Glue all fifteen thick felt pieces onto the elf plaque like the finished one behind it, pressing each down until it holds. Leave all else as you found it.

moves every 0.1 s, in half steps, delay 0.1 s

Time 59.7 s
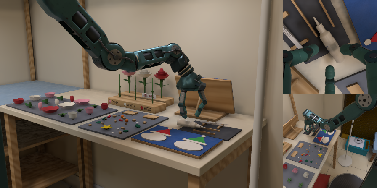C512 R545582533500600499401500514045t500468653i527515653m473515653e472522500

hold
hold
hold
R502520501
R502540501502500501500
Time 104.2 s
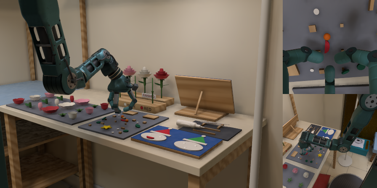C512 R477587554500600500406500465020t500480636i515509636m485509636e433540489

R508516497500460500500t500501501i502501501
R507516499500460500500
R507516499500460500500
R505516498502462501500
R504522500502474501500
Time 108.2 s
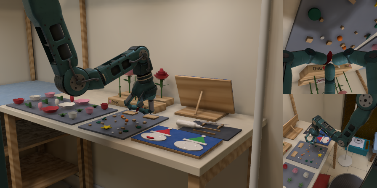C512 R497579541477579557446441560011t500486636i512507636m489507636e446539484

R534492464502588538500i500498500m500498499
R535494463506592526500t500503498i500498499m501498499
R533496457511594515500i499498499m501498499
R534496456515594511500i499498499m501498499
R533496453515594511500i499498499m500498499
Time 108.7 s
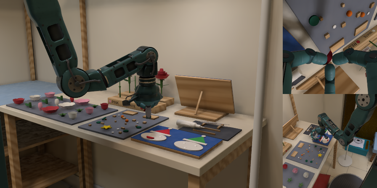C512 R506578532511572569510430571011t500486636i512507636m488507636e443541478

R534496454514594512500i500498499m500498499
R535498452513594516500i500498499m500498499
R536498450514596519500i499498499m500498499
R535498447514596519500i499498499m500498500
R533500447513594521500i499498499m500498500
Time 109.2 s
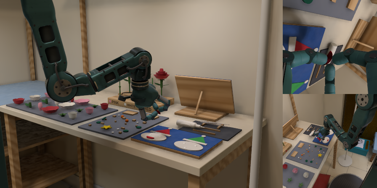C512 R517577517556570545569431522011t500486636i512507636m488507636e437542474

R531500446514594523500i499498499m500498500
R531500446513594525500i499498499m501498499
R530502443513592527500i499498499m501498499
R528502442512592529500i499498499m501498499
R528504442511592531500i499498499m501498499
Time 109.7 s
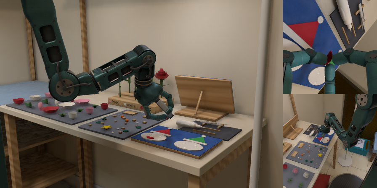C512 R525577501558581503572450453011t500486636i512507636m488507636e442541475

R526504444511592535500i499498499m501498499
R523506445511590537500i499498499m501498499
R521506444511588537500i499498499m501498499
R519506445516590530500i499498499m501498499
R515506448519592521500i499498499m501498499
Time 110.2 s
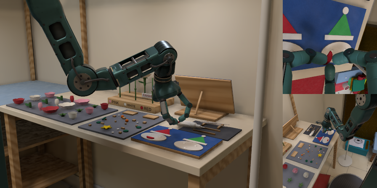C512 R529579488526594480531472409011t500486636i512507636m488507636e457537474

R510510450523592512500i499498499m501498499
R509512452526592504500i499498499m501498499
R507514453529588503500i499498499m501498499
R507516457528582505500i499498499m501498499
R506520466525566508500i499498499m501498499
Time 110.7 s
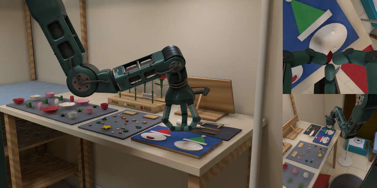C512 R531583475504600494451497413011t500486636i512507636m488507636e456537468

R503522477518546510500i499498499m501498499
R503514488510524506500i499498499m501498499
Ri499498499m501498499
R500500500i499498499m501498499
Ri499498499m501498499
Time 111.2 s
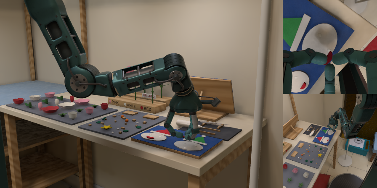C512 R532585473500600500438500421011t500486636i512507636m488507636e456537466

R497502501498498499500t500504497i498497498m502497498
R498516499498496499500t500505497i496495497m504495497
R498532499498492499500i496495497m504495497
R498536499t500506496i496495496m504495496
R498530499i496495497m503495497
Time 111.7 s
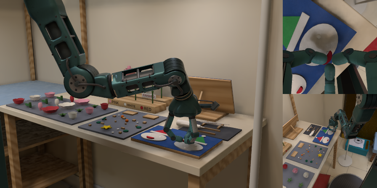C512 R531591473500600499441499419010t500485637i511506635m489506635e455537466

R500522500i497495497m503495497
R500514500i498496498m502496498
R500506500t500502500i497498498m504498498
R500504500
Rt500499502i499500500m501499500
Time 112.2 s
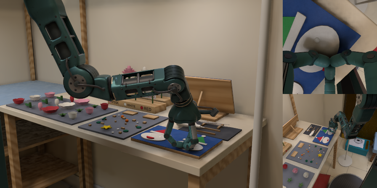C512 R531594473501600499441500419001t500491633i508504634m492505633e455537466

Rt500494503i504502502m496502502
Rt500491503i508504503m493504503
Rt500491503m491505503
Rt500493502m491505503
Rt500498500m492505504
Rm493504505
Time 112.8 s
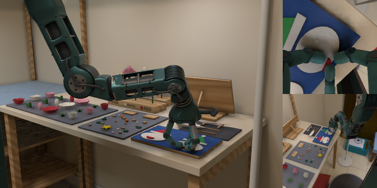C512 R532594473501600499441500419017t500481636i515509637m487508634e455537466

R497502501t500501500m493504505
R496494500
R494488498m494503505
R491490490
R490492483m501499500
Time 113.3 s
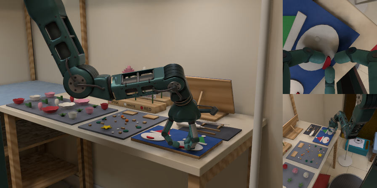C512 R531592472501600499441500419022t500482636i515509637m480512639e455537466

R490500487m504498498
R496506494
R500510500m503498498
R500510500
R499508502
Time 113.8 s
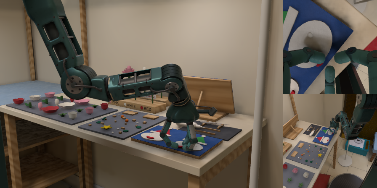C512 R530593470501600499441500419019t500482636i515509637m484509637e454538466

R499506502
R498506499t500499501
R498506499
hold
Rt500498502
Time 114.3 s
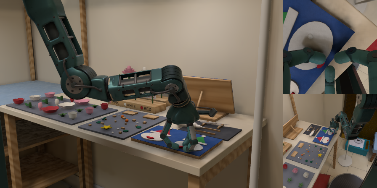C512 R530593470501600499441500419019t500483635i515509637m484509637e454538466

hold
Rt500498503
R498504499
R498500499t500498503
R498494499t500497503
R498492499
R500486500
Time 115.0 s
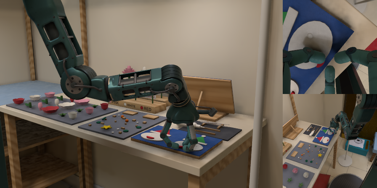C512 R529593470501600499441500419020t500481638i515509637m484509637e453538466

R499466502t500501499
R494446508
R469438533500498500500t500502498
R442444560t500499499i503502500m498501500
R422464582499498502500t500498499
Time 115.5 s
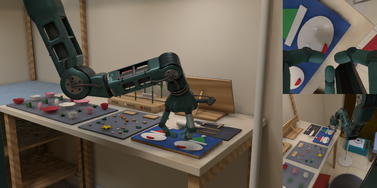C512 R524580476501600499442500419020t500481637i516509637m484509637e449539468

R414486592499498502500
R410498597501496503500t500499500
R412502596
R412508596502498501500
R411516593502498501500
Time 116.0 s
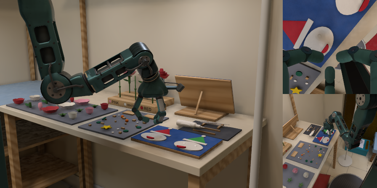C512 R503579498500600499444499417025t500479636i518510637m482510637e431543472

R415526588502496501500
R422532582
R440532566500498500500
R459526546
R480516522
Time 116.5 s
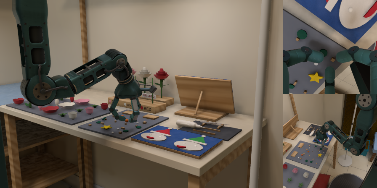C512 R483586519500600498445499416025t500479636i518511637m482510637e422543468

hold
hold
hold
R502518501502500501500
R504534500
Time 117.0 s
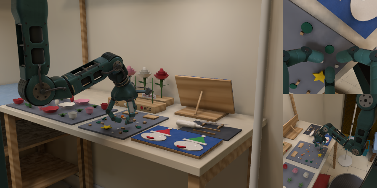C512 R483587520500600499445499416025t500479636i518511637m482510637e421543467

R503540499
R501534498
R500524500
R500516500
R500508500
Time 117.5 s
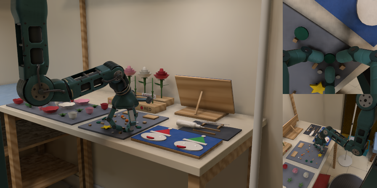C512 R483596520500600500445499416025t500479636i518511637m482510637e420543467

R500504500
hold
Rt500503500i497498500m503499500
Rt500505500i495497500m504497500
Rt500505500
Rt500504500i495497500m505497500
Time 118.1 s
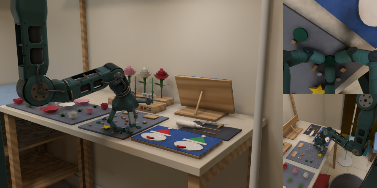C512 R483596520500600500445500416017t500483636i515509637m485509637e420543467

Rt500499500i499500500m501500500
Rt500501499i497498498m503498498
Rt500502497i495497496m505497496
hold
Rm504498497
Rt500503499
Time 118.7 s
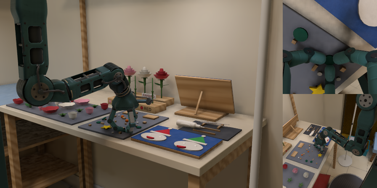C512 R483596520500600500445500416015t500483636i513508636m486508636e420543467

Rm505497497
R500500500t500504498i495497497
R500484500i496497497
R503464499t500503499i496498498m504497498
R514440493i497498498m504498498
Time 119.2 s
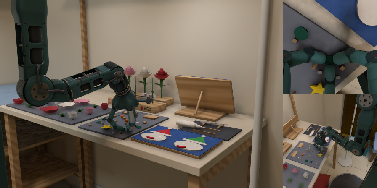C512 R484591520500600500445500416015t500483636i513508636m486508636e421543467

R529430482m503498498
R553446466500502500500
R574472453i498498498
R579498451t500502498
R573512455
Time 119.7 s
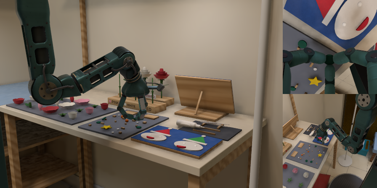C512 R497582511500600500445500417015t500483636i513508636m486508636e429543472

R556520465i498498499
R536518476m502498498
R517512490m502498498
Rm502498498
hold
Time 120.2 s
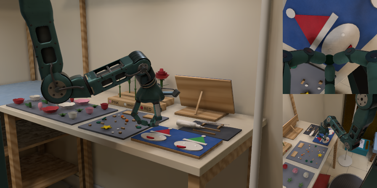C512 R506586506500600500445500417015t500483636i513508636m486508636e435542473

R500500500
R500504500t500503499i497498498m503497498
R500518500500502500500t500505497i495497496m505496496
R498532499i495496496m506496496
R498534499i495496496m506496496
